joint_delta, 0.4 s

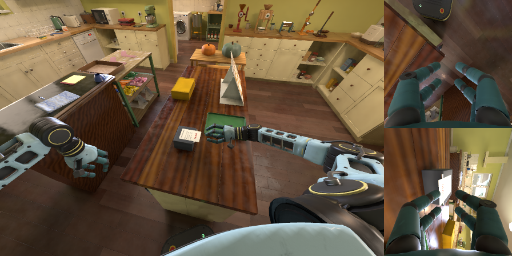R joints 24 67 -53 86 163 -42 -112, 508 -252 1014, 48 82 -30, 15 26 95, 26, tips 19 -21 131, 19 21 131, -19 21 131, -19 -21 131. L joints 65 58 -69 108 78 -93 -33, 457 254 1066, 0 0 -100, -18 98 0, 26, tips 18 21 131, 19 -21 131, -19 -21 131, -19 21 131. Torso joints 850. Base. Head -19 48. Camera 128 -26 1548, 63 -22 -74, -32 -95 0

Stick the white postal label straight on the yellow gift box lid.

R404331637320508360387501t500499500i500500500m500500500r500500500 L499500500501499501500501i500500500m500500500r500500500 T501 B500500500
